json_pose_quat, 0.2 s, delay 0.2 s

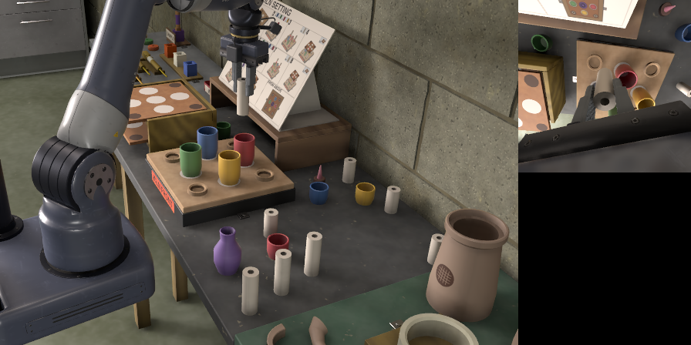R 538 216 216, -1 0 -100, 30 -95 0, 28. Base. Camera -187 -949 760, 48 72 -49, 84 -54 3
{"arm": {"position": [0.538, 0.216, 0.216], "rotation": [0.001, 0.989, 0.150, -0.003], "gripper": 0.028}, "base": [0.000, 0.000, 0.000]}

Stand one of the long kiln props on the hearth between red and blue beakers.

{"arm": {"position": [0.535, 0.243, 0.151], "rotation": [-0.002, 0.989, 0.150, -0.002], "gripper": 0.024}}
